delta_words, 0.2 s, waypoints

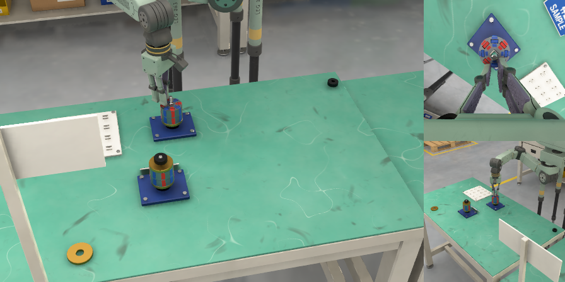R -140 983 1292, 0 100 0, -55 0 -84, 14. Base. Camera 1088, 0 67 75, 100 0 0

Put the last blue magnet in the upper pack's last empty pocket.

R down 1 tipaway 0 open 10 B500500500
